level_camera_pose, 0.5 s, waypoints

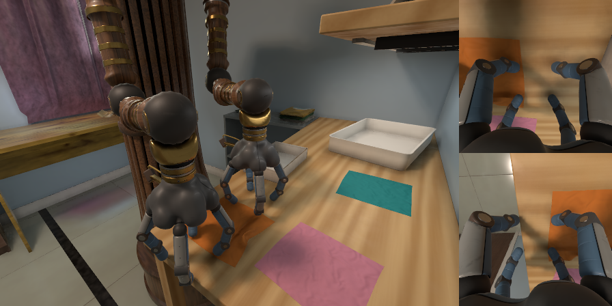R -96 360 326, 0 100 1, 100 0 8, 93, tips 0 -57 179, 56 0 179, 0 56 179, -56 0 179. L 57 358 507, 0 100 0, -8 0 100, 93, tips 0 56 179, 56 0 179, 0 -56 179, -56 0 179. Base. Camera 1178, -1 40 92, 100 4 0
R476590331500600501600500508093t500500500i500500500m500500500r500500500 L514590377500600500492500600093t500500500i500500500m500500500r500500500 B500500500

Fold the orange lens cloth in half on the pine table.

R476591331500600500600500508093t500499500 L514591377501600501492499600093t500500499m500499500 B499500500
